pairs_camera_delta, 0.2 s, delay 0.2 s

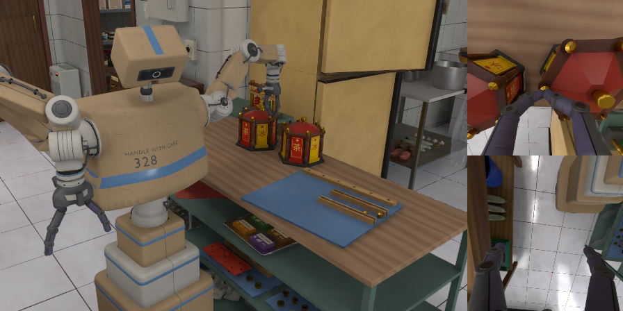R -367 195 1094, -1 92 39, 73 -26 63, 126, tips 0 -74 146, 0 74 147. L 171 -191 2082, 0 92 39, -66 -30 69, 0, tips 0 4 145, 0 -8 146. Base. Camera 790, 1 -92 -38

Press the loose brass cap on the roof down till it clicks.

R: position x=+1 y=-2 z=+1 rotation rx=-0.1 ry=+0.0 rz=+0.0 | L: position x=+0 y=+3 z=+0 rotation rx=-0.5 ry=+0.0 rz=+0.4 thumb thumb_x=+0 thumb_y=+1 thumb_z=-1 index index_x=+0 index_y=+4 index_z=-2
